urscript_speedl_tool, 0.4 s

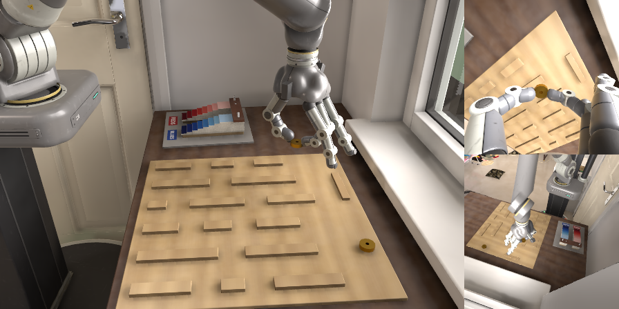R 132 446 820, 0 100 -1, 80 -1 -60, 20, tips 0 -23 158, 30 108 170, 0 20 160, -30 95 176. Camera 548, -1 50 87, 100 2 0

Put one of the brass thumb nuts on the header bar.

speedl(in_tool([0.084, -0.169, -0.002, -0.01, 0.00, -1.45]), a=5)
rq_move(247)
set_thumb([0.000, 0.000, 0.000])
set_index([0.000, 0.000, 0.000])
set_middle([0.000, 0.000, 0.000])
set_ring([0.000, 0.000, 0.000])
